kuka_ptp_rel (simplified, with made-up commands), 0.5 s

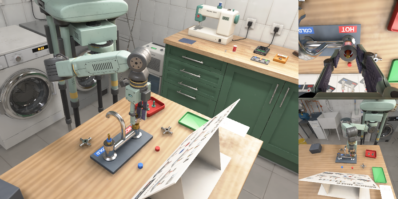R joints 60 105 -71 94 -73 107 -156, 715 -92 114, 1 -1 -100, -26 96 -1, 39. Torso joints 601. Base. Camera 1291 -498 681, -65 52 -56, 59 80 6

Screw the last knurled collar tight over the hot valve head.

PTP_REL {A1 0.20, A2 -0.66, A3 -0.54, A4 0.77, A5 -0.55, A6 -0.63, A7 0.22}
GRIP(33.9)
